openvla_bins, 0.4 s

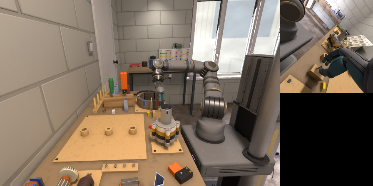R 114 53 761, 3 94 33, -4 33 -94, 18, tips 13 24 104, 20 55 105, 6 55 105. Base. Camera 383, -3 -94 -33

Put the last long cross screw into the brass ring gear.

129 131 129 128 128 128 58 128 128 128 128 128 128 128 128 128 128 128 128
